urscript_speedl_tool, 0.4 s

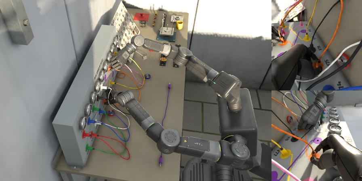R -144 990 1176, -76 65 2, -14 -14 -98, 5, tips 19 33 124, 17 61 126, 6 45 63, -10 43 56, -22 42 50. L -172 1107 1015, -75 65 8, -16 -7 -98, 5, tips 16 -33 124, 16 -63 125, 6 -44 71, -10 -40 63, -21 -40 57. Base. Camera 1182, 0 71 71, 100 0 0

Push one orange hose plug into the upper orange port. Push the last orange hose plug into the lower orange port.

speedl(in_tool([0.081, -0.010, -0.137, 0.06, -0.04, 0.04]), a=5) # right
rq_move(230) # right
set_thumb([-0.001, -0.008, -0.001]) # right
set_index([0.000, 0.009, 0.000]) # right
set_middle([0.000, -0.001, 0.005]) # right
set_ring([0.001, -0.001, 0.004]) # right
set_little([0.000, -0.001, 0.004]) # right
speedl(in_tool([0.049, 0.024, -0.165, 0.00, -0.02, 0.00]), a=5) # left
rq_move(230) # left
set_thumb([0.000, 0.000, 0.001]) # left
set_index([0.000, 0.000, 0.000]) # left
set_middle([0.000, 0.002, 0.005]) # left
set_ring([0.000, 0.000, 0.000]) # left
set_little([-0.001, 0.000, 0.003]) # left
set_base([0.000, 0.000, -0.001])
